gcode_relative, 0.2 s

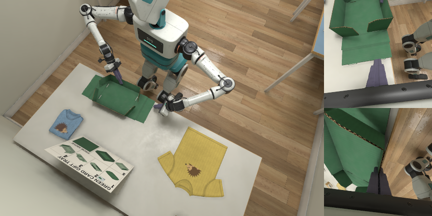R 388 -101 33, 21 56 -80, -91 -19 -38, 2. L 392 233 46, 10 -60 -79, -98 -18 1, 0. Base. Camera 748 524 1196, -30 -20 -93, -60 80 3

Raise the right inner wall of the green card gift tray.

T1 G91 G1 X2.0 Y1.8 Z4.4 A0.4 B0.4 C0.0 S0.0
T2 G91 G1 X-4.4 Y20.6 Z-9.0 A-6.9 B-1.3 C-0.2 S0.0
